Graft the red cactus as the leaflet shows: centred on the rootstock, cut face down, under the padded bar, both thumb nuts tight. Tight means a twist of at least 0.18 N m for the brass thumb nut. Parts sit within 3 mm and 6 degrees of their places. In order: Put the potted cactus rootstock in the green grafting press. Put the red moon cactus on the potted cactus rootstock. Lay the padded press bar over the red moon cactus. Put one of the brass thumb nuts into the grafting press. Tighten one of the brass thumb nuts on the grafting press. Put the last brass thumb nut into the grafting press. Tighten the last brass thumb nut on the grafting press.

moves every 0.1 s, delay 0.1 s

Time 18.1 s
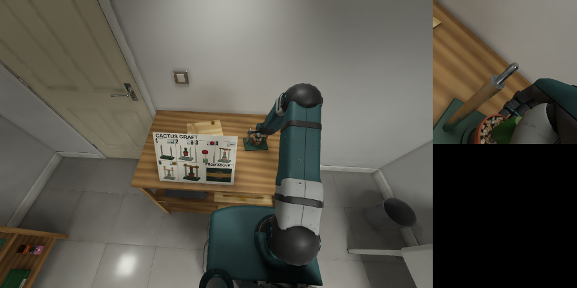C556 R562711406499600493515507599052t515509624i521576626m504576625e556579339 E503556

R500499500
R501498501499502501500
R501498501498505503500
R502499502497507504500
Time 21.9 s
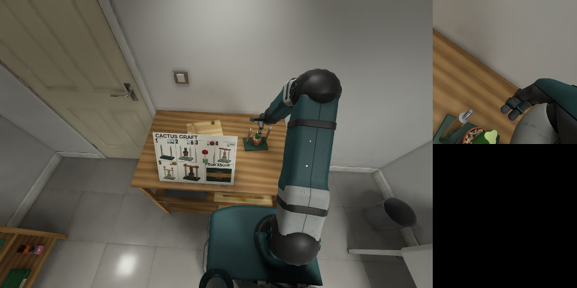C556 R560687404493599491521511597068t515505624i521588626m504588625e554563329 E503556

R470461473501494500500
R466463471500494500500
R463465471500494501500
R461468470499493501500
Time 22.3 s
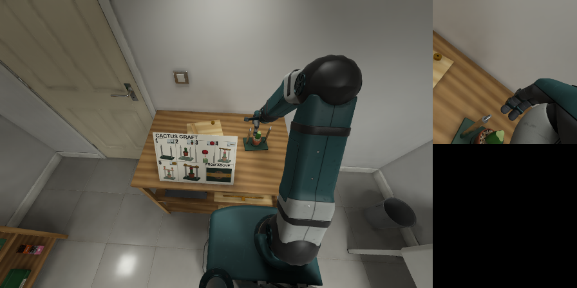C556 R548671392495600492513508599068t515505624i521588626m504588625e548548316 E503556

R459470470498493501500
R457473470498493502500
R456475471498493502500
R454477470497493502500
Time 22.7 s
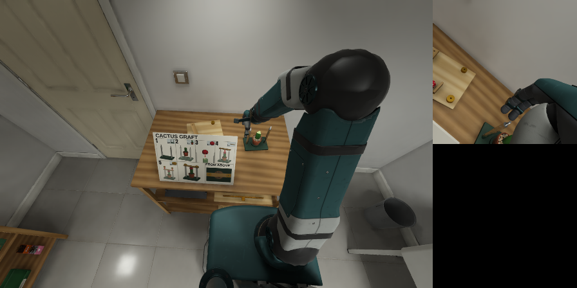C556 R532659380494599491503509600068t515505624i521588626m504588625e542538301 E503556

R453478470497493503500
R451481470497492503500
R450483470497492503500
R449485470497492503500
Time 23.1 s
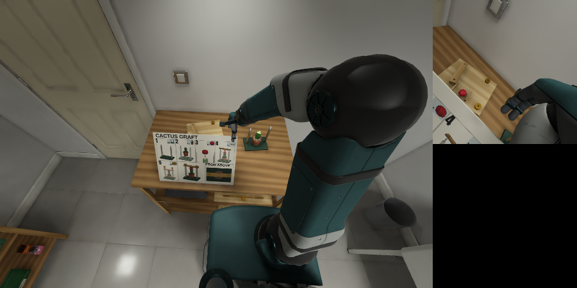C556 R514651368492599487492512599068t515505624i521588626m504588625e538533288 E503556

R448487470497492503500
R447489470497492503500
R447490470498492504500
R446492469499492505500
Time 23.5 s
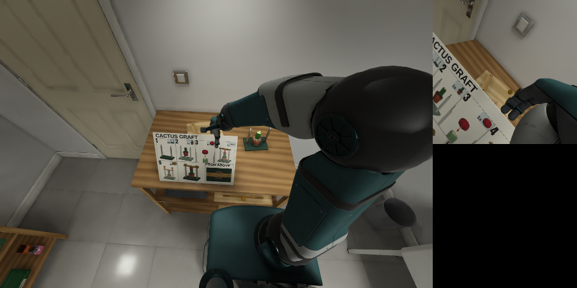C556 R497646358490598483482515597068t515505624i521588626m504588625e536531279 E503556

R446494468500491506500
R447496468503491507500
R450497469505491509500
R458497473506493510500
